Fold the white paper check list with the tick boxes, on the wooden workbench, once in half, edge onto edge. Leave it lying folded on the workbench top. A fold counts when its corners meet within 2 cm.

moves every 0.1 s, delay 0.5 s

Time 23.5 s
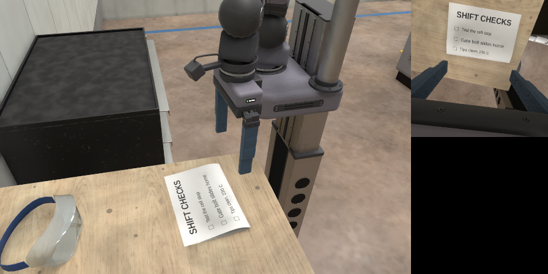C539 R510613377500600500470500595128e532513444

done
